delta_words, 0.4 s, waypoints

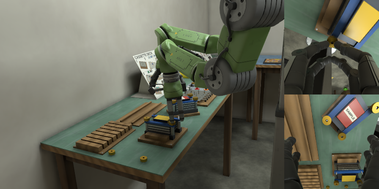R 98 314 1166, 0 100 0, 86 0 -50, 126, tips 18 -80 143, 18 80 143, -18 80 143, -18 -80 143. L 107 364 890, 9 100 -1, 8 0 100, 8, tips 18 12 145, 18 -13 146, -18 -5 145, -18 6 145. Base. Camera 464, -2 28 96, 100 7 0

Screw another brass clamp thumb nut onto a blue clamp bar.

R right 0 tipaway 0t500500500i500500500m500499500r500500501 L down 2 tipaway 0 open 13t500508501i500495501m500488501r500512501 B500500500
